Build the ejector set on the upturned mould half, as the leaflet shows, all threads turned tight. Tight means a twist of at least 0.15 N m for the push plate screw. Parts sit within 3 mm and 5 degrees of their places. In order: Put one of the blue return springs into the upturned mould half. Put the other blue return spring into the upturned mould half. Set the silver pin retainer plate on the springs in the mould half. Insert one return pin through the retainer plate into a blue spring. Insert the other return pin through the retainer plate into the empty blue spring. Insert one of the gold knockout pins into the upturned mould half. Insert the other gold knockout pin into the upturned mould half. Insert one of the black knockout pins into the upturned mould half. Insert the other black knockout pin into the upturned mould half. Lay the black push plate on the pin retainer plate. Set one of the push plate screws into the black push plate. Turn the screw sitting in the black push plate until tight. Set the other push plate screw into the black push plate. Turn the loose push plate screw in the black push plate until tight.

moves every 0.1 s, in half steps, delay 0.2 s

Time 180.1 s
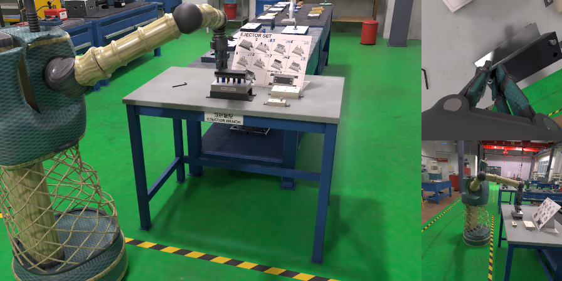C525 R509635770505600502536500407012e475558654

R498496508500456500510
R496496512500414500506
R494496513500398500500
R490496511503396499500
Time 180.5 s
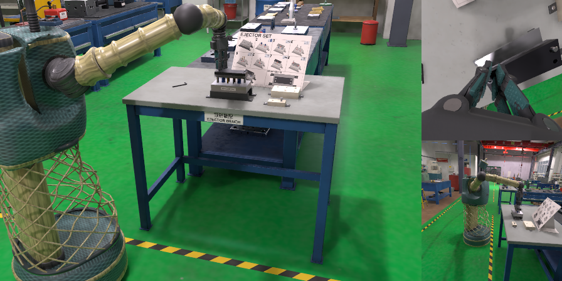C525 R508635771505600503554500416012e476559654

R489496508502396501500
R487500505502396501500
R487500503502396501500
R487500498500398500500
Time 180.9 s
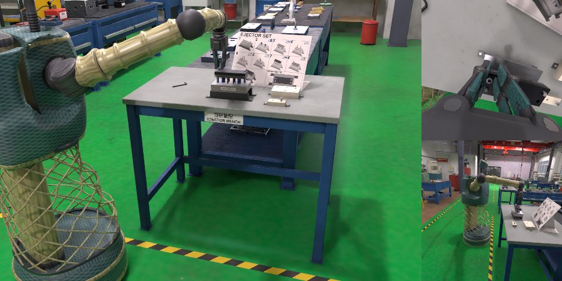C525 R506634773501600505598500478018e478564653

R487500496500402500500
R489498499500432500500
R496498500500472500500
hold
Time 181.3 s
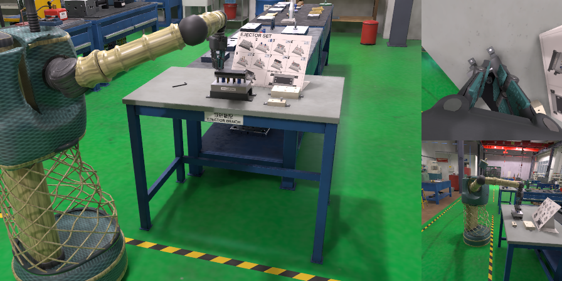C525 R504634772497600505585500552018e480570652

hold
R504500502500544500482e500500500
R509500504500586500500
R512500504500602500500
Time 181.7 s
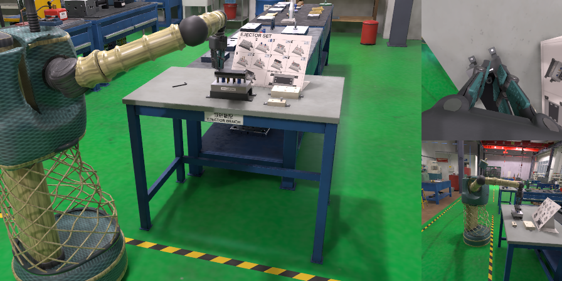C525 R504634772497600505586500551018e480570652

R513500502500602500500
R513498500500602500500
R513498497499602497500
R510498494499596497500
